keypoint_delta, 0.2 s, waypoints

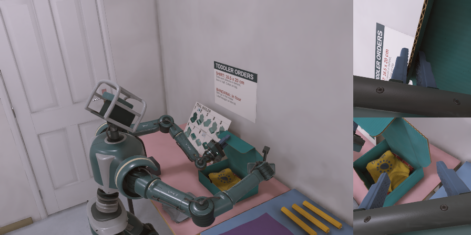R 319 795 1155, 13 49 86, 99 0 -14, 77. L 224 778 1420, 78 -47 41, 41 88 22, 14. Base. Camera 1055, -3 41 91, 100 8 0

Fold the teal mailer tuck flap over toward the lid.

R500500500 L506511503491478495492489495 B500500500
